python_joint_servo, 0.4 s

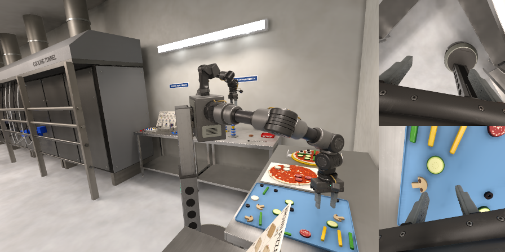R joints 91 69 -118 82 -63 4 22, 442 -598 70, 0 0 -100, -99 15 0, 52. L joints -11 136 21 124 -65 38 147, 378 414 411, 0 0 -100, 0 -100 0, 110. Torso joints 846. Base. Camera -178 -1303 624, 8 98 -20, 99 -10 -8
right.servo_j([1.586, 1.206, -2.063, 1.426, -1.097, 0.076, 0.386])
right.gripper.move(0.052)
left.servo_j([-0.190, 2.367, 0.374, 2.172, -1.128, 0.670, 2.562])
left.gripper.move(0.110)
torso.move(0.846)
base.move(0.000, 0.000, 0.000)

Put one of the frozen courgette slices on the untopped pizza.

right.servo_j([1.536, 1.181, -2.144, 1.239, -0.990, 0.171, 0.284])
left.servo_j([-0.187, 2.368, 0.374, 2.171, -1.130, 0.674, 2.561])
torso.move(0.844)
